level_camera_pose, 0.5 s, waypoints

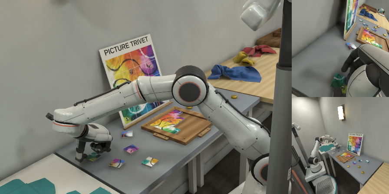R -278 692 1066, -19 97 17, 63 -1 78, 29, tips 23 31 156, 23 102 157, 9 61 105, -14 57 94, -30 55 85. Base. Camera 1528, -3 40 92, 100 8 0
R430673517481597517563499578029t500500500i500500500m500500500r500500500l500500500 B500500500

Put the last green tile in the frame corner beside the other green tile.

R430675517480596517562499579029t500501500i500499500
